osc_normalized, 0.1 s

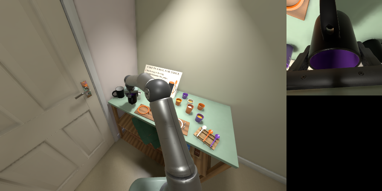R 711 229 117, 39 1 -92, -2 100 0, 86. Camera 19 147 667, 78 -2 -63, -3 -100 0

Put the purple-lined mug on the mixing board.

[-0.073, -0.100, 0.026, -0.001, -0.008, 0.098, -0.37]
